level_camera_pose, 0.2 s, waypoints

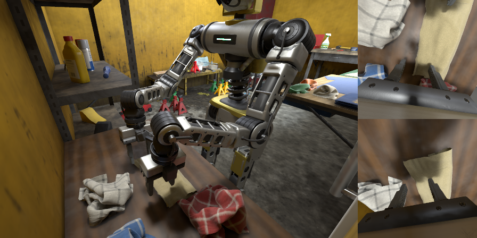R -143 398 475, 4 98 -18, 84 6 54, 55. L -59 399 348, -13 99 10, 83 6 55, 59. Base. Camera 1269, -1 46 89, 100 2 0
R464600369504598482584506554055 L485600337487599510583506555059 B500500500

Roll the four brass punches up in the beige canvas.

R471600384498600493584505554064 L500600339494600499584506554074
